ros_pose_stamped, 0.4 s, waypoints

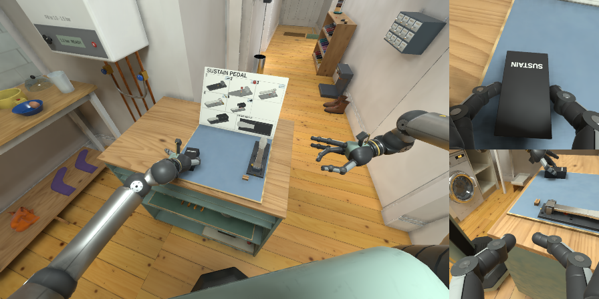R 418 -438 148, 8 92 -38, 100 -8 0, 19, tips 0 -19 145, 23 102 129, 0 18 147, -23 102 129. L 624 49 45, 72 -27 -64, -36 -93 -1, 56, tips 0 39 145, 23 -103 129, 0 -34 147, -23 -103 129. Head -11 48. Camera 131 -18 629, 65 -13 -75, -20 -98 0
right_pose: {position: {x: 0.4180, y: -0.4377, z: 0.1478}, orientation: {x: -0.610, y: -0.562, z: -0.413, w: 0.377}}
right_gripper: {position: 0.0194}
right_thumb: {thumb_x: 0.0000, thumb_y: -0.0195, thumb_z: 0.1448}
right_index: {index_x: 0.0230, index_y: 0.1025, index_z: 0.1292}
right_middle: {middle_x: 0.0000, middle_y: 0.0177, middle_z: 0.1465}
right_ring: {ring_x: -0.0230, ring_y: 0.1025, ring_z: 0.1291}
left_pose: {position: {x: 0.6241, y: 0.0495, z: 0.0446}, orientation: {x: 0.890, y: -0.168, z: 0.418, w: 0.074}}
left_gripper: {position: 0.0557}
left_thumb: {thumb_x: 0.0000, thumb_y: 0.0390, thumb_z: 0.1454}
left_index: {index_x: 0.0230, index_y: -0.1030, index_z: 0.1286}
left_middle: {middle_x: 0.0000, middle_y: -0.0344, middle_z: 0.1470}
left_ring: {ring_x: -0.0230, ring_y: -0.1030, ring_z: 0.1286}
head: {pan: -0.197, tilt: 0.840}

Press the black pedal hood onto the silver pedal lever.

right_pose: {position: {x: 0.4180, y: -0.4378, z: 0.1478}, orientation: {x: -0.610, y: -0.562, z: -0.413, w: 0.377}}
right_gripper: {position: 0.0192}
right_thumb: {thumb_x: 0.0000, thumb_y: -0.0194, thumb_z: 0.1448}
right_middle: {middle_x: 0.0000, middle_y: 0.0174, middle_z: 0.1458}
right_ring: {ring_x: -0.0230, ring_y: 0.1026, ring_z: 0.1291}
left_gripper: {position: 0.0372}
left_thumb: {thumb_x: 0.0000, thumb_y: 0.0052, thumb_z: 0.1340}
left_index: {index_x: 0.0230, index_y: -0.0936, index_z: 0.1365}
left_middle: {middle_x: 0.0000, middle_y: 0.0136, middle_z: 0.1253}
left_ring: {ring_x: -0.0230, ring_y: -0.0936, ring_z: 0.1365}
